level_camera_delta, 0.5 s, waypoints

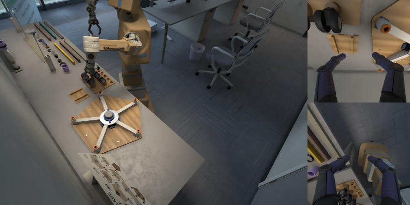R -500 878 1584, 0 100 0, 95 0 32, 46, tips 0 -31 146, 0 31 147. L -426 937 936, -22 93 -29, 78 -1 -63, 67, tips 0 42 146, 0 -42 146. Base. Camera 1067, 7 76 64, 100 -9 0

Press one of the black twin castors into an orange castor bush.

R500500501500500500499t500500500i500500500 L495514605501512501501t500500500i500500500 B500500500
